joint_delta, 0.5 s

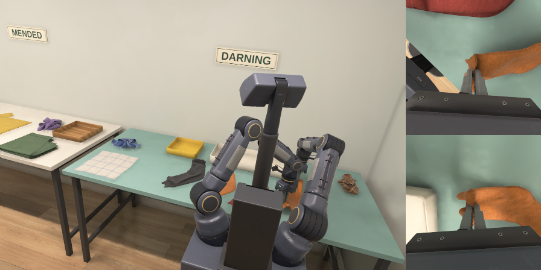R joints -4 47 -3 68 -19 67 87, 593 -213 80, 0 0 -100, -98 -22 0, 4. L joints -54 50 -4 92 -11 55 106, 349 -137 81, 0 0 -100, 74 -67 0, 5. Torso joints 455. Base. Camera -789 18 861, 89 23 -40, 28 -96 8

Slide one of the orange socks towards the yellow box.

R445474503443510599524501 L504402497506503590473501 B500500500
